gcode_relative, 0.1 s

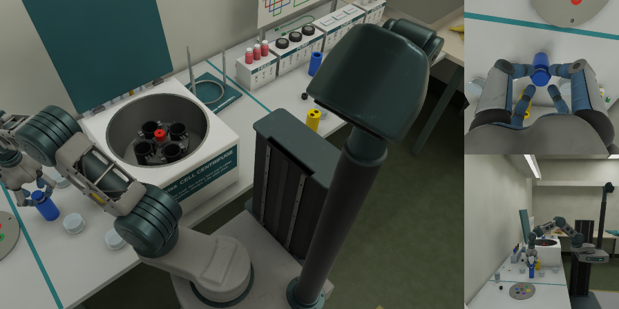R 325 -573 126, 0 0 -100, -63 -78 0, 43, tips 0 -31 157, 31 0 157, 0 31 158, -31 0 157. Base. Camera 253 292 1053, -40 -50 -77, -78 63 -1

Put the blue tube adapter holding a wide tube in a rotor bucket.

G91 G1 X0.3 Y0.4 Z8.1 A0.2 B-0.1 C0.2 S58.8
M100 (thumb) 0.0 -11.5 0.0
M100 (index) 11.5 0.0 0.0
M100 (middle) 0.0 11.4 -1.0
M100 (ring) -12.3 0.0 0.1
